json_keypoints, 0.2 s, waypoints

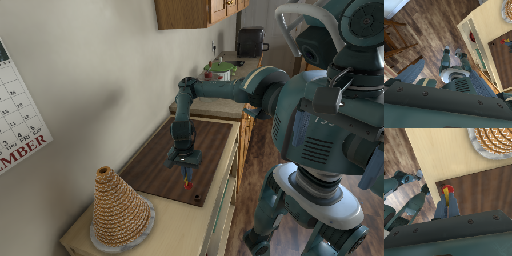R 360 -232 145, 0 0 -100, 70 -72 -1, 6. L 244 154 470, 0 0 -100, 0 -100 0, 110. Base. Camera 552 310 715, -33 -78 -53, -90 43 -7
{"right": {"points": [360.3, -231.9, 264.7, 350.7, -222.4, 144.8, 368.8, -240.9, 144.6]}, "left": {"points": [244.2, 154.0, 590.5, 244.5, 88.7, 470.6, 244.2, 218.7, 470.3]}, "base": [0.0, 0.0, 0.000]}

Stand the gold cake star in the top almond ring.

{"right": {"points": [434.2, -244.2, 333.8, 423.2, -234.4, 214.0, 441.3, -252.9, 213.6]}, "left": {"points": [244.6, 154.0, 590.4, 244.8, 88.7, 470.6, 244.5, 218.7, 470.3]}, "base": [-0.2, -0.3, 0.000]}
